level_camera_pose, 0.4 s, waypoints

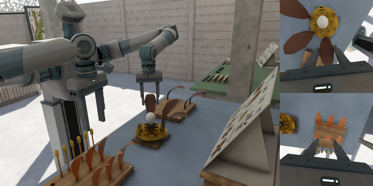R -174 332 637, 0 100 0, -55 0 -84, 62. L 32 424 1009, 1 100 3, -100 1 4, 63. Base. Camera 578, -2 34 94, 100 5 0
R457583409500600500445500416062 L508606502501600503400501504063 B500500500

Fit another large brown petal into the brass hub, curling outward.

L508603502501600503400501504073
